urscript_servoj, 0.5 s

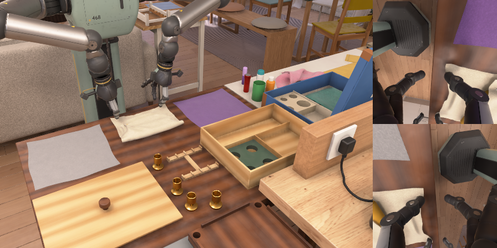R joints 96 42 -110 120 -65 5 -10, 406 -132 822, -12 18 -98, -99 4 13, 36, tips 0 -28 145, 23 101 131, 0 26 146, -23 98 133. L joints 93 29 -105 113 -67 5 -10, 421 60 822, -13 -17 -98, 99 -5 -12, 35, tips 0 27 145, 23 -102 129, 0 -26 146, -23 -102 129. Torso joints 675. Base. Camera 1503 -515 1505, -70 46 -55, 55 83 0
servoj([1.6713, 0.7255, -1.9180, 2.0967, -1.1367, 0.0816, -0.1693]) # right
rq_move(183) # right
set_thumb([0.000, -0.028, 0.145]) # right
set_index([0.023, 0.101, 0.131]) # right
set_middle([0.000, 0.026, 0.146]) # right
set_ring([-0.023, 0.098, 0.133]) # right
servoj([1.6156, 0.5140, -1.8376, 1.9646, -1.1719, 0.0949, -0.1687]) # left
rq_move(184) # left
set_thumb([0.000, 0.027, 0.145]) # left
set_index([0.023, -0.102, 0.129]) # left
set_middle([0.000, -0.026, 0.146]) # left
set_ring([-0.023, -0.102, 0.129]) # left
set_torso([0.675])
set_base([0.000, 0.000, 0.0000])

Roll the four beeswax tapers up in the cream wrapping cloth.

servoj([1.6641, 0.7327, -1.9174, 2.1272, -1.1379, 0.0729, -0.1478]) # right
rq_move(186) # right
set_thumb([0.000, -0.026, 0.145]) # right
set_index([0.023, 0.103, 0.129]) # right
set_ring([-0.023, 0.102, 0.129]) # right
servoj([1.6065, 0.5223, -1.8369, 1.9992, -1.1743, 0.0876, -0.1444]) # left
rq_move(189) # left
set_thumb([0.000, 0.025, 0.145]) # left
set_index([0.023, -0.102, 0.130]) # left
set_ring([-0.023, -0.103, 0.129]) # left
set_base([0.000, 0.000, -0.0004])
